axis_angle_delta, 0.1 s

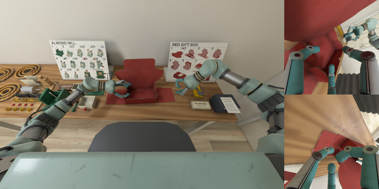R 484 -245 88, -3 50 -87, -4 87 50, 10, tips 0 -1 147, 17 9 109, -16 9 109. L 508 99 98, 16 -93 -34, 4 -34 94, 68, tips 0 41 147, 37 -22 147, -36 -20 147. Base. Head 0 55. Camera 94 -1 617, 57 0 -82, 0 -100 0

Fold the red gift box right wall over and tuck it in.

right position: 2.9 -2.2 -3.9; rotation: 0.11 0.98 -0.15 0.1; gripper: 1.0; thumb: 0.0 0.0 0.0; index: 0.0 0.0 0.0; middle: 0.0 0.0 0.0
left position: 0.0 0.0 -1.2; rotation: -0.35 0.69 0.63 0.2; gripper: 8.1; thumb: 0.0 0.0 0.0; index: 0.5 -1.2 0.0; middle: -0.2 -1.2 0.0
base: 0.0 0.0 0.0
